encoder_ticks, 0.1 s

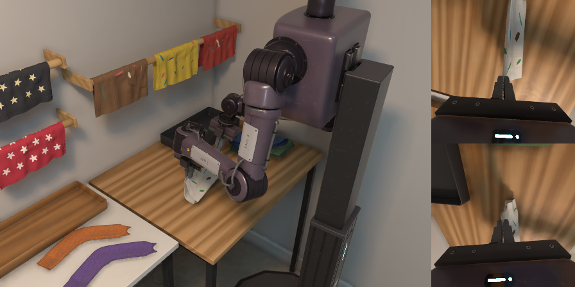R joints -12 -3 -15 100 -1 -78 101, 414 -85 918, 17 14 -98, -98 -5 -18, 2. L joints -4 14 -16 99 -54 -71 -14, 404 116 918, 18 -12 -98, -98 -5 -17, 2. Torso joints 943. Base. Camera -330 1049 1822, 47 -70 -54, -82 -57 3
1915,2017,1880,3185,2038,1163,3196,2,2001,2213,1861,3174,1432,1245,1884,2,943,0,0,2048

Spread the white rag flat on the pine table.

1951,2000,1897,3132,2032,1166,3186,0,2039,2201,1859,3118,1433,1250,1872,0,943,0,0,2048
